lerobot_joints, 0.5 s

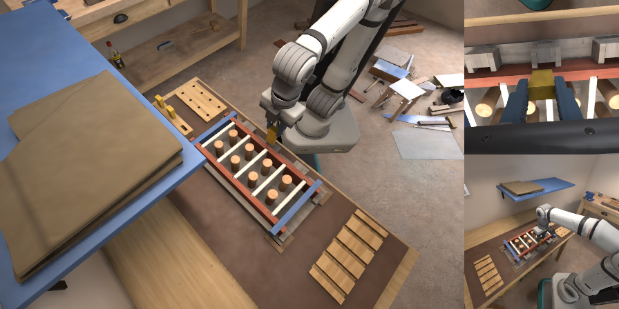R joints 47 -10 112 0 77 0, 292 -250 165, 0 -1 -100, 73 68 -1, 29. Torso joints 300. Base. Camera 671 -382 683, -49 0 -87, 2 100 -1
{"j1.pos": 47.0, "j2.pos": -9.6, "j3.pos": 112.0, "j4.pos": -0.4, "j5.pos": 77.3, "j6.pos": 0.3, "grip.pos": 26, "t1.pos": 299.7, "forward.pos": 0.0, "left.pos": 0.0, "turn_left.pos": 0.0}

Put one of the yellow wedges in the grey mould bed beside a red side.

{"j1.pos": 45.9, "j2.pos": -9.7, "j3.pos": 115.4, "j4.pos": -0.1, "j5.pos": 74.1, "j6.pos": 1.4, "grip.pos": 0, "t1.pos": 299.7, "forward.pos": -0.2, "left.pos": -0.1, "turn_left.pos": 0.0}
